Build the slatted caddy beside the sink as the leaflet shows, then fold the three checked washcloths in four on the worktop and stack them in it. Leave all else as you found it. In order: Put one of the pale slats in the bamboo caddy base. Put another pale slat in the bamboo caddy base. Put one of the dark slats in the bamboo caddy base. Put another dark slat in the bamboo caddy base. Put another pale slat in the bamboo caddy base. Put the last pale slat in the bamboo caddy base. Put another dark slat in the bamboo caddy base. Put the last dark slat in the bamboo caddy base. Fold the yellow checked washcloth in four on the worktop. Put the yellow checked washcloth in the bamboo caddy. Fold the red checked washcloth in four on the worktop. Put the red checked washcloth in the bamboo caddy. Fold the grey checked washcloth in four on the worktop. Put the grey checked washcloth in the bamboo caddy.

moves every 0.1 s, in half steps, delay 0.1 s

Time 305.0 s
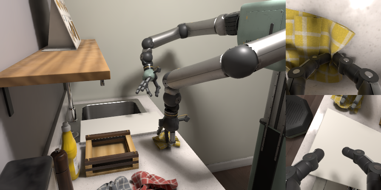C520 R515600532517582445425474439029t500476645i523602629m500522647r477603629e567516603 L530636461498600507527508404000t500507645i523411640m500489646r477413641e575531405

Li500505503r500502501
Lr500503501
Li500502501r500501500
Lr500502501
Lr500503501
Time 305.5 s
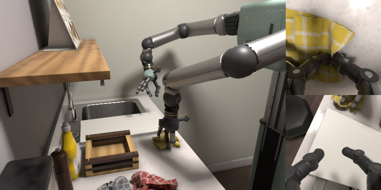C520 R515600532517582445425474439029t500476645i523602629m500522647r477603629e567516603 L530636461498600507527508404000t500507645i523417643m500489646r477420644e575531405

Li500501500
Lr500503501
Li500502501r500502501
Li500503501
hold
Li500503501
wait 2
L504496498
L504492500
L502488500
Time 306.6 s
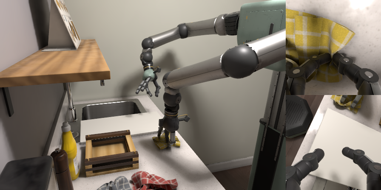C520 R515600532517582445425474439029t500476645i523602629m500522647r477603629e567516604 L530636461498600507527508404000t500507645i523422645m500489646r477422645e575531405

L502484500
L502480500
L502474502502500500500
L500470504502498498500
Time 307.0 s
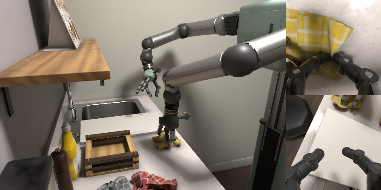C520 R515600532517582445425474439029t500476645i523602629m500522647r477603629e567516604 L530633461498600507527508404000t500507645i523422645m500489646r477423645e574529404

L497466506504496498500
L497462508506496497500
L497458506506496497500
L495456508504496496500
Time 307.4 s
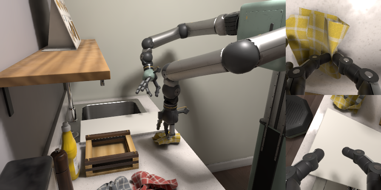C520 R515600532517582445425474439029t500476645i523602629m500522647r477603629e567516604 L529626463499599510529510405000t500507645i523422645m500489646r477423645e574526403

L495458508504494496500
L495458506506492497500
L494460499508488499500e497482492
L492464495508484499500
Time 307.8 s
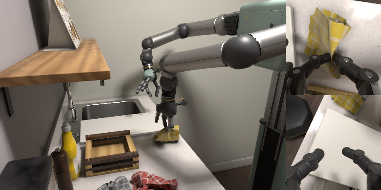C520 R515600532517582445425474439029t500476645i523602629m500522647r477603629e567516604 L528617465501599514534513407000t500507645i523422645m500489646r477423645e573523402

L495466492510480499500
L493468489510476499500
L491468485510474499500
L491468487510476501500
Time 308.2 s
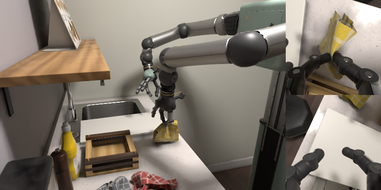C520 R515600532517582445425474438029t500476645i523602629m500522647r477603629e567516604 L525610464499598521547519414000t500507645i523422645m500489646r477423645e575520396

L493468487510476501500
L493470487510474501500
L493468487512474499500
L493468487512474499500
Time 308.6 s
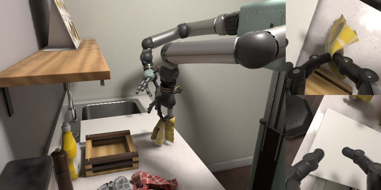C520 R515600532517582445425474439029t500476645i523602629m500522647r477603629e567516604 L523603461494596527563525426000t500507645i523422645m500489646r477423645e578520389

L493470487510476501500
L493474489508480501500
L495480492506484501500
L497486494504488500500
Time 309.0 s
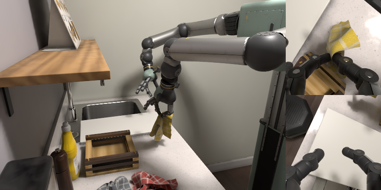C520 R515600532517582445425474439029t500476645i523602629m500522647r477603629e567516604 L521597459489594533574530440000t500507645i523422645m500489646r477423645e581520383

L500490496
L502494498502498500500
hold
hold
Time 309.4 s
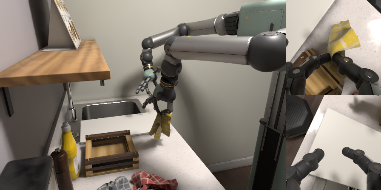C520 R515600532517582445425474439029t500476645i523602629m500522647r477603629e567516604 L520595458487593534578531445000t500507645i523422645m500489646r477423645e582520382

hold
hold
hold
hold
